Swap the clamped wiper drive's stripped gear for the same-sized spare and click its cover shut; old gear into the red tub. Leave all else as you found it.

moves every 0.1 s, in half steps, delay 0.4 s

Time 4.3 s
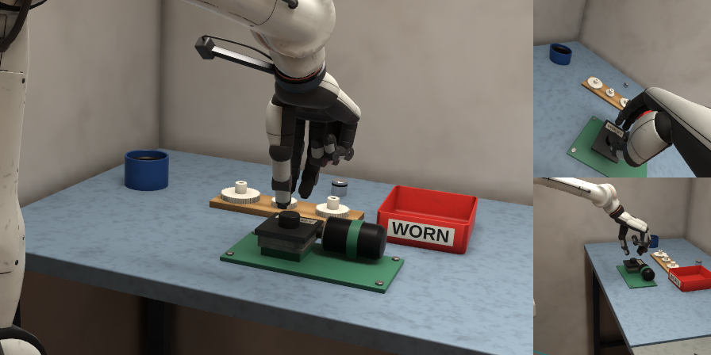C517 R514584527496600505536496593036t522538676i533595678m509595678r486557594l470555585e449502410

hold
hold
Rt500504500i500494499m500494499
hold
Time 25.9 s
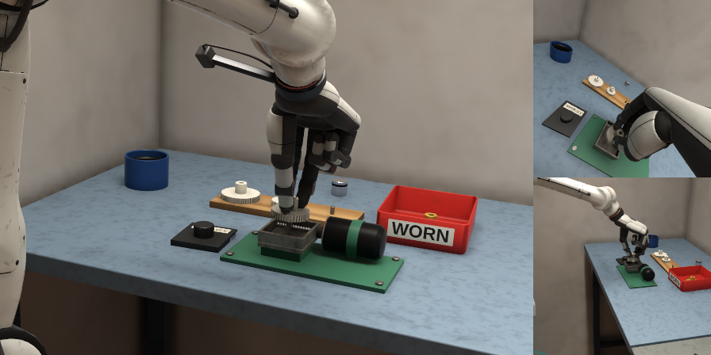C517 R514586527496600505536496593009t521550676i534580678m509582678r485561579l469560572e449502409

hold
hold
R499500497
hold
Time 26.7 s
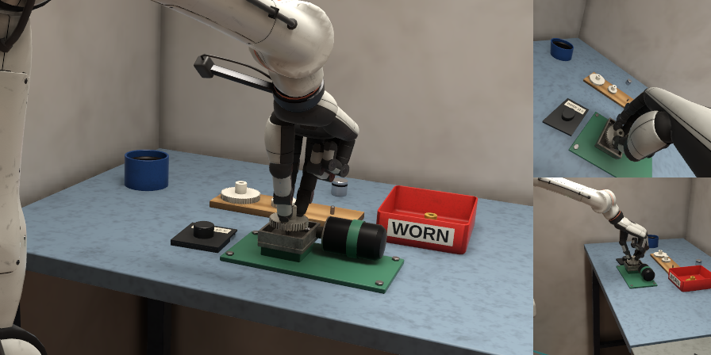C517 R514589527497600505536496593009t521550676i534580678m509582678r485561579l469560572e449502410

R499518497
hold
hold
hold
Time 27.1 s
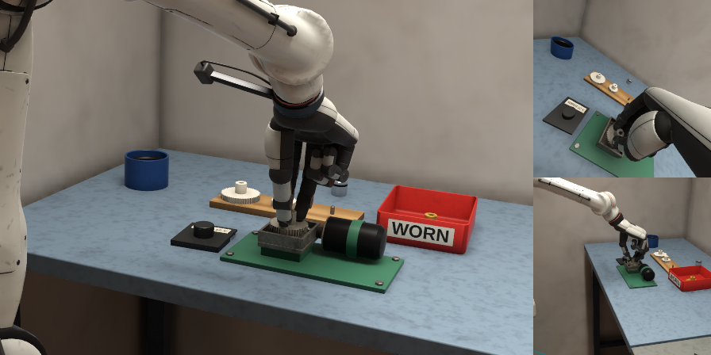C517 R514591527496600505536496593009t521551676i534580678m509582678r485561579l469560572e450503410

R499500497t501508498i499496499m500495498
Rt500499500i500499500m500499500
Ri500501500m500501500
Rt500499500i500501500m500502500
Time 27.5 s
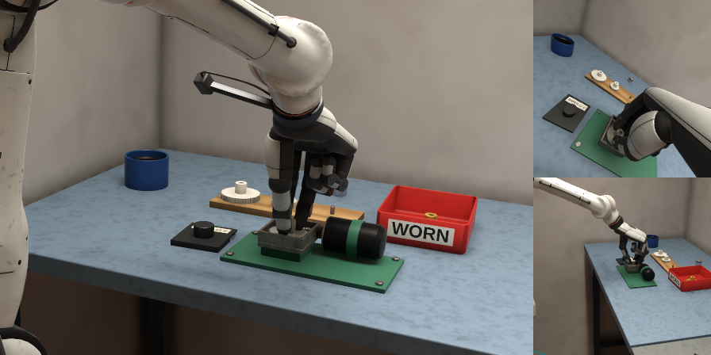C517 R514594527496600505536496593009t522551676i534580678m509582678r485561579l469560572e450503411

Rt500498500i500502500m500502500
Rt500497500i500503500m500503500
Rt500493500i500508499m500507499r500498505l501497503
Rt500491501i499508500m500508500l500498504
Rt500489501i500505500m500504500r500497510l501497508
Rt500489502l500500505
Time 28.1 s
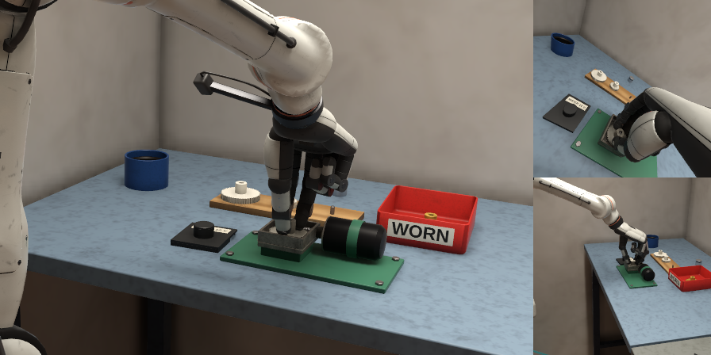C517 R514594527496600505536496593014t521549676i534583678m509585678r485561579l469560572e450503411

R497490496t499488502r500500505l501500503
R497472498t499488502r500500503l501500502
R478460506t499488502r500500503l501500502
R450456520t500500501l500500502
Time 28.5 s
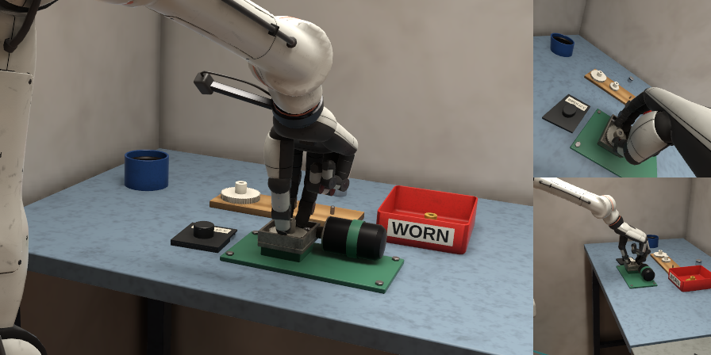C517 R514594527497600505536496593024t522546675i534591678m509592678r486558587l469556579e450503411

R422468532t501507500r500500502l500500502
R408484538
R405500538
R407512539l501499501
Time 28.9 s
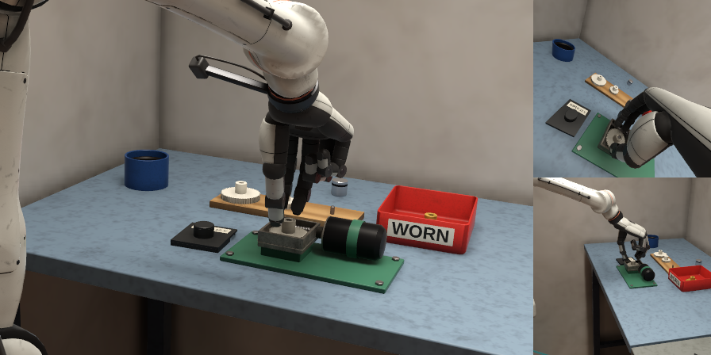C517 R511588528496600506536496593036t521534677i534591678m509591678r486558592l469556582e449502410

R427524532
R459540516
R484540505
hold
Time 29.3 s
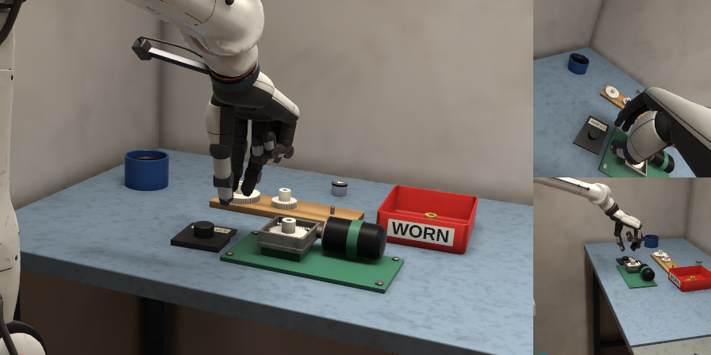C517 R491586536497600505536496593028t522541677i534591678m509591678r486558594l469556583e446502407

R501502498
hold
hold
hold
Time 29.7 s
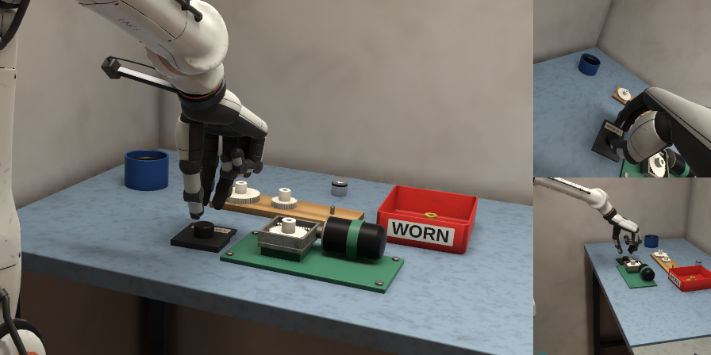C517 R483593540497600505536497593028t522541677i534591678m509591678r486558594l470555584e446502410

R501506498t500498500i500503500m500503500
R499516497t500496500i500505500m500505500
R500526496
R501528498
R501526498
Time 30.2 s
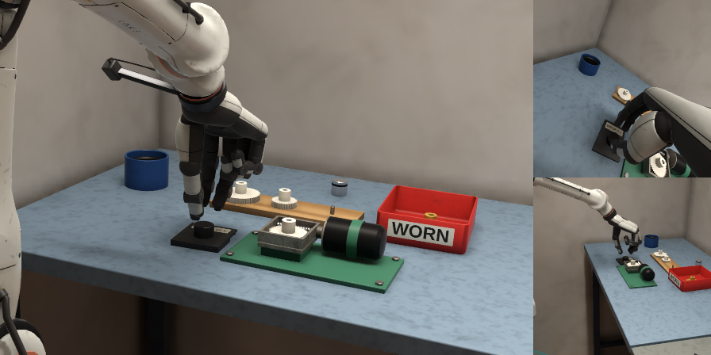C517 R483593540496600505536496593028t522541677i534591678m509591678r486558594l470555584e446502410

R501522498
R499512497
hold
hold
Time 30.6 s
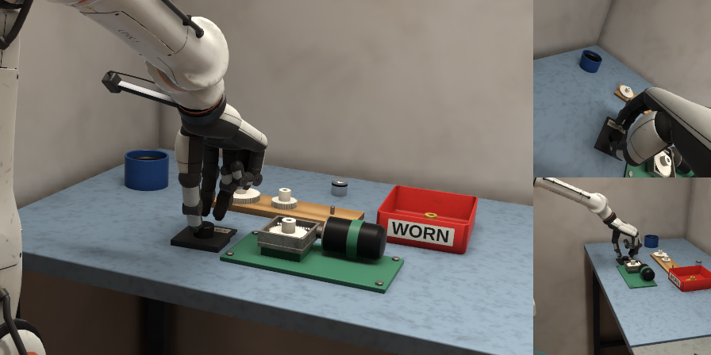C517 R483598539496600505536496593037t522538677i534595678m509596678r486558594l470555584e446502411

hold
Rt500507500i500495500m500496500
R501498498
Rt500507500i500495500m500496500
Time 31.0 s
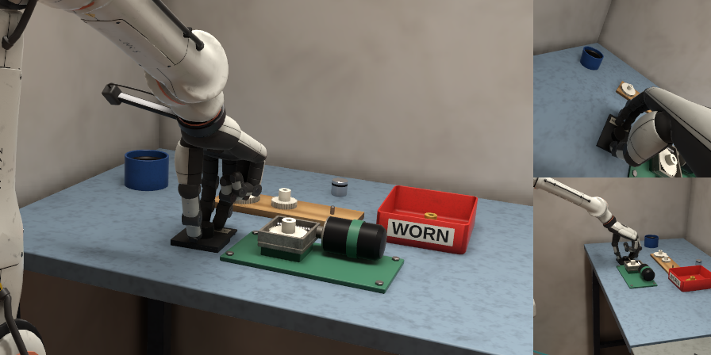C517 R483601539496600505536496593037t522537677i534596678m509596678r486558594l470555584e446503412

Rt500505499i500495500m500496500
Rt500500499i500495500m500496500
Rt500501500i500499500m499500500
Rt501511498i499497499m500497499r500500498l500500499
Rt502521494i498493497m500493497r500500496l501501496
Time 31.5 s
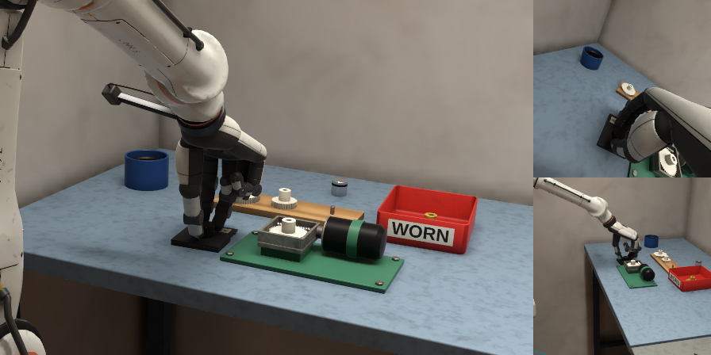C517 R483601539496600505536496593027t522544677i534591678m509592678r486558594l470555584e446503412

Rt502526491i498488496m500489495r500500496
Rr500500496l501501496
Rt502523492i498487496m499488495r500500496l501501497
Rr500501496l501501497
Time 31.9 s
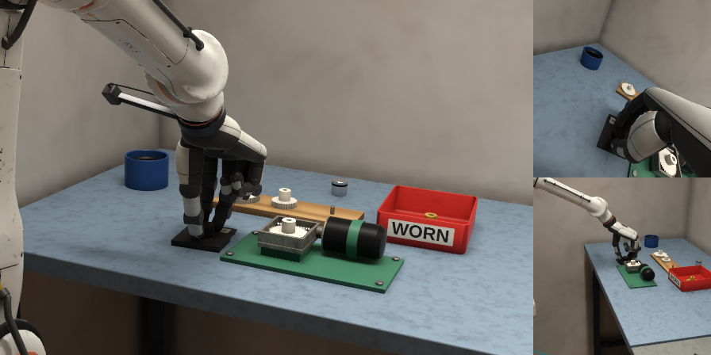C517 R483601539496600505536496593024t522544677i534589678m509590678r486557593l470555584e446503412

R500496500r500501496l500501497
R501494498
R501482498r500501496l500501497
R501462498500502500500
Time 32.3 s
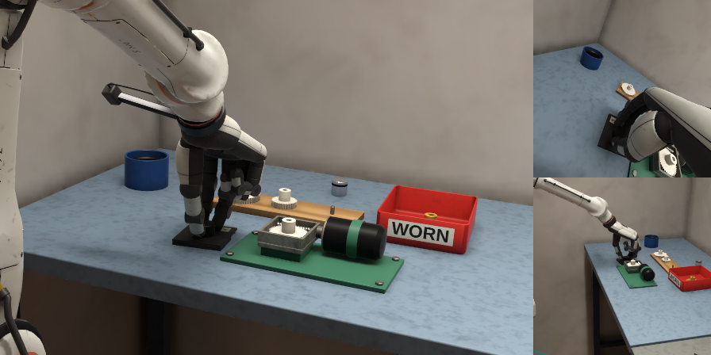C517 R483601539496600505536496593021t522547676i534589678m509590677r486557588l470557579e446503412

R504440497r500501496l500501497
R510422494500504500500
R531428485500506500500r499502498
R561452473500506500500
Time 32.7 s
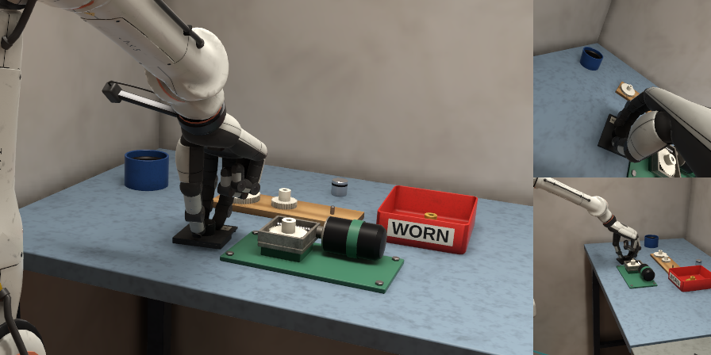C517 R483600539496600505536496593021t521547676i534589678m508590677r486558584l470558575e446502411

R583480462500504500500
R590492459500506500500
R586500461
R580506465498504499500
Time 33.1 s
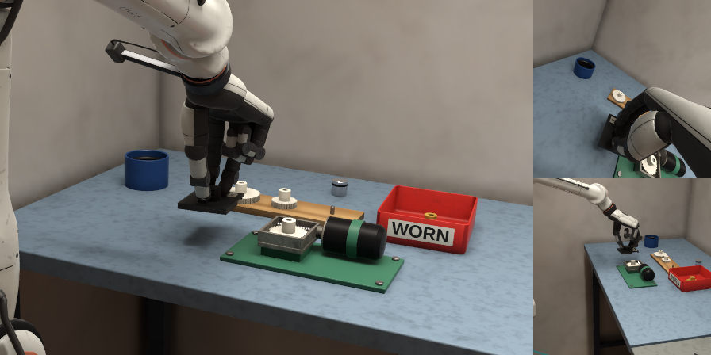C517 R486585538497600506539496592021t521547676i534589678m508590677r486559580l469559573e445502407

R557514472
R528524486
R507524495
R499514497
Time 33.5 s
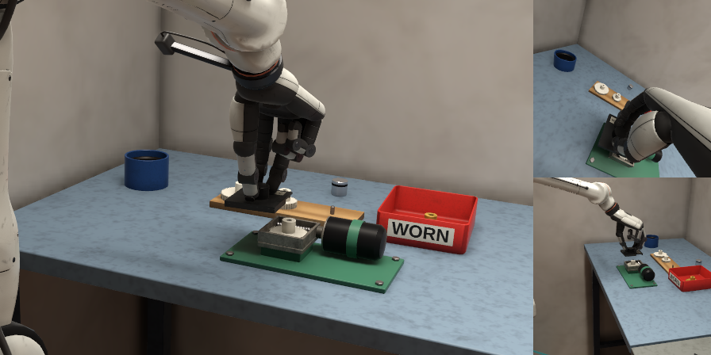C517 R504583530497600506542496591021t521547676i534589678m508590677r485560580l469559572e446502407

hold
hold
R504500500500504500500
R508502498500508500500
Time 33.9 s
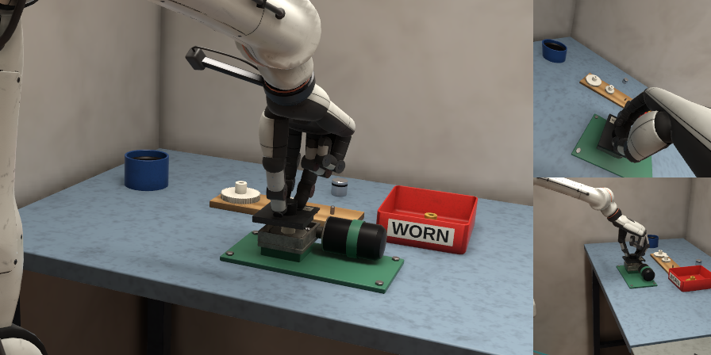C517 R512587527496600506543497590021t521547676i534589678m508590677r485560580l469559572e448502408

R506508497
R501512498500504500500
R500514500
R498512499
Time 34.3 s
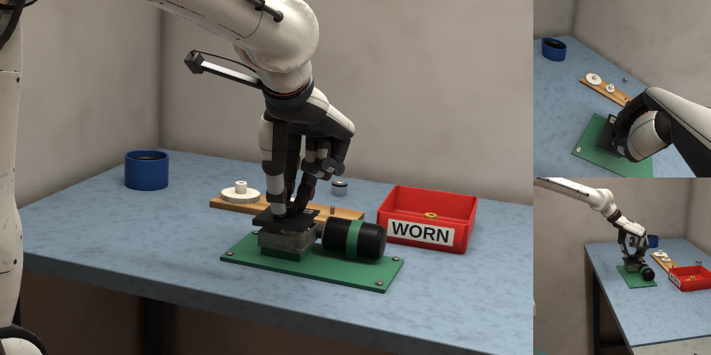C517 R513588527497600506544496590021t521547676i534589678m508590677r485560580l469559572e448502408

R499506497
Rt503522493i497486496r500501499
hold
hold
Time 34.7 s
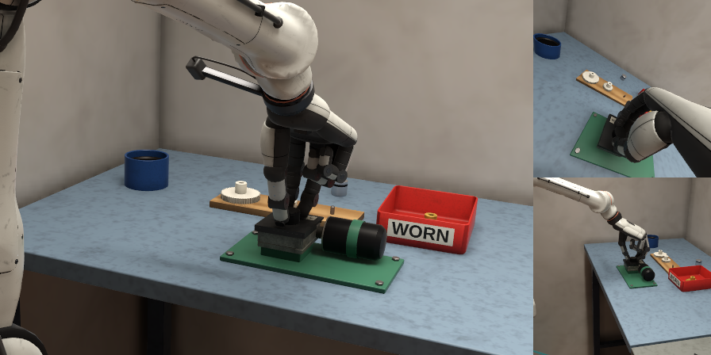C517 R513590527497600506547497588021t521547676i534589678m508590677r485560580l469559572e448502409

R499510497
R499520497
R499526497
R499532497t502524492i498488496m500490496
R499534497
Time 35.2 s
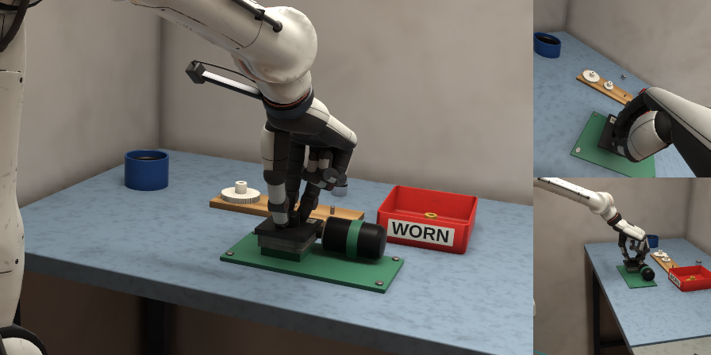C517 R513591527497600506547496588021t521547676i534589678m508590677r486561580l469559572e448502409

R499532497
R498520499
R498508499
R498498499
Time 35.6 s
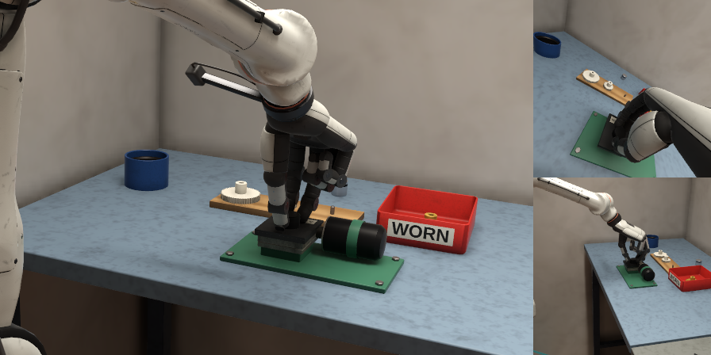C517 R513592527497600506547496588021t521547676i534589678m508590677r486561580l469559572e448502409

R499492497
R499490497
hold
hold
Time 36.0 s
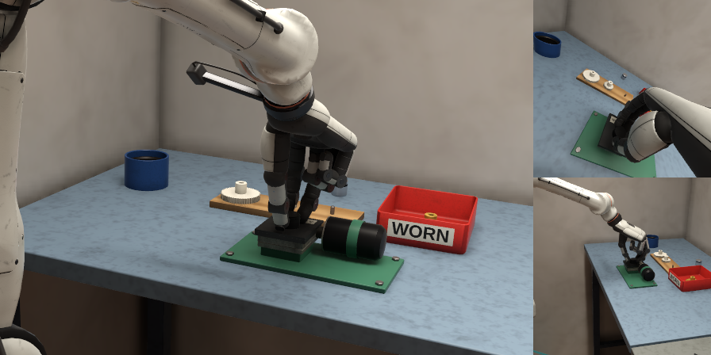C517 R513592526497600505547497588021t521548676i534589678m509590677r486561580l469559572e448502409

Rt501512496i499494498m500494498
Rt501500500i500499500m500499500
Rt500499500i500501500m500501500
Rt500499500i500501500m500501500
Rt500498500i500502500m500502500
Rt500498500i500502500m500502500
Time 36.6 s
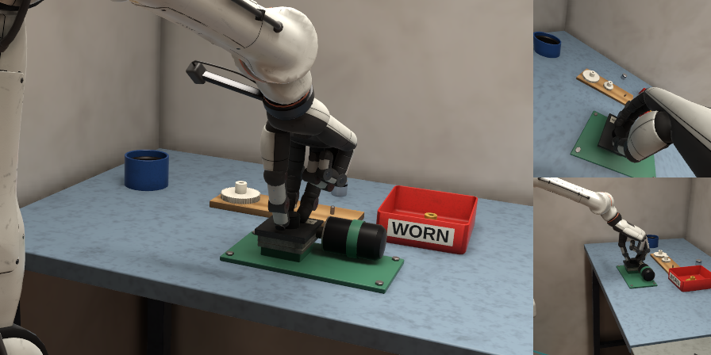C517 R513591526497600505547497588021t521548676i534590678m509590677r486561580l469559572e448502409

Rt500490500i499507500m500508499r500497504l501498504
Rm500507500r500496505l500498504
Ri500504500m500504500r500498509l501498508
Rm500499500r500499505l501499506
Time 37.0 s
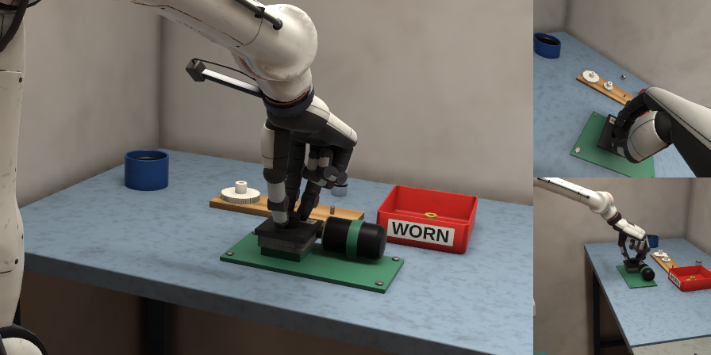C517 R513591526497600506547497588026t521545676i534592678m509593678r486561580l469559572e448502409

R500490500m500498500r500500504
R500474500r500500503l500500502
R501452494r500500503l500500503
R505432482r500500503
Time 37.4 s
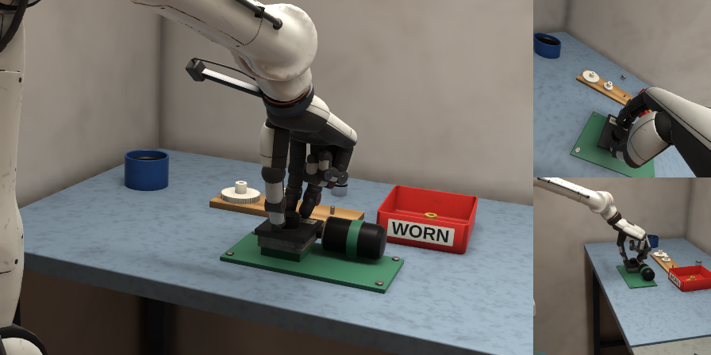C517 R513591526497600506547497588042t521536676i534599678m509600678r486557585l469557577e448502409

R510422466r500500503
R513420452l501499501
R516430447
R516442452
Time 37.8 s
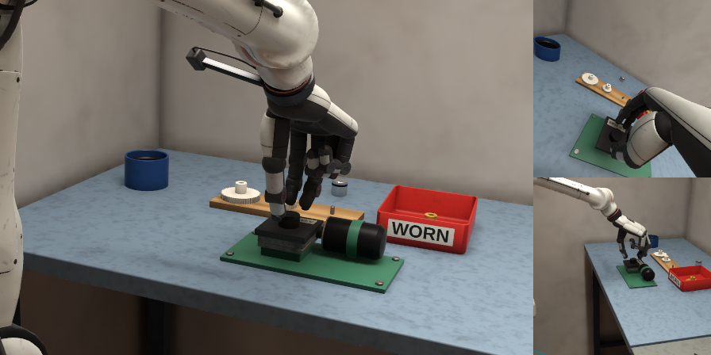C517 R513585526497600506547496588042t521535676i534598678m509598678r486558591l469556582e447502408

R511464465
R504484484
hold
hold
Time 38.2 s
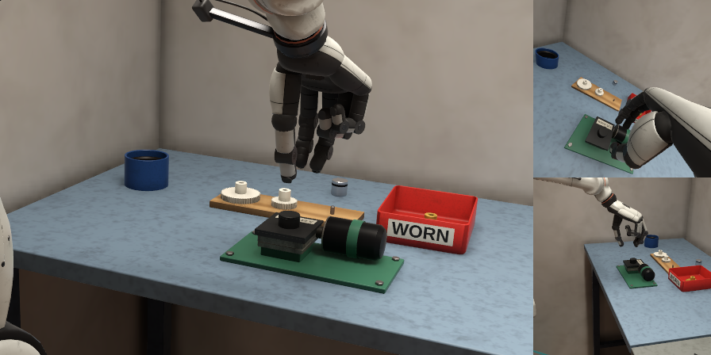C517 R516569517497600506547496588042t521535676i534598678m509598678r486557593l470555584e443502401

hold
hold
hold
hold
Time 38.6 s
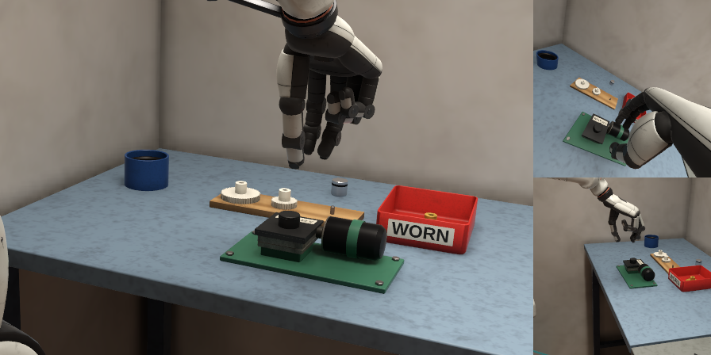C517 R518564513497600506547496588042t521535676i534598678m509598678r486557594l470555585e441502399

hold
hold
hold
hold
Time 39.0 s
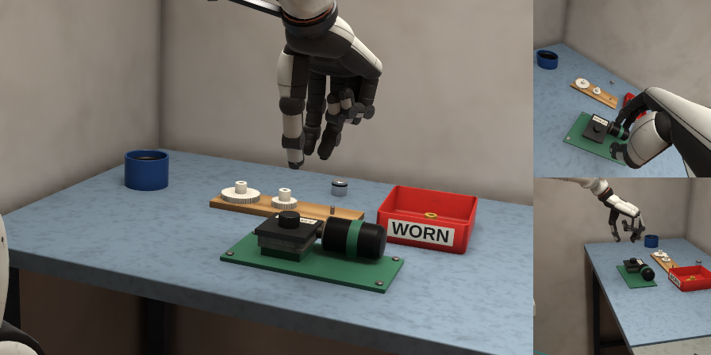C517 R518564513497600506547496588042t521535676i534598678m509598678r486557594l470555585e441502399

hold
hold
hold
hold
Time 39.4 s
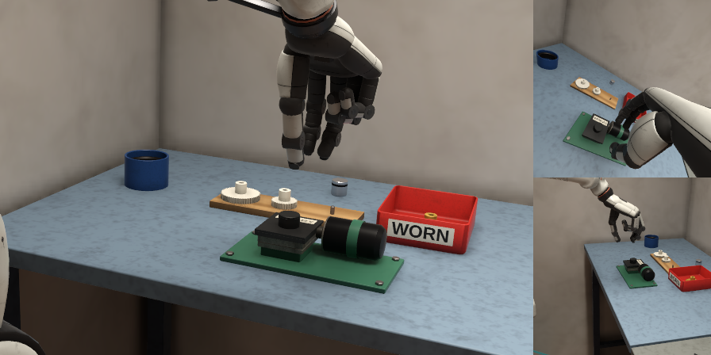C517 R518564513497600506547497588042t521535676i534598678m509598678r486557594l470555585e441502399

hold
hold
hold
hold
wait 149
done
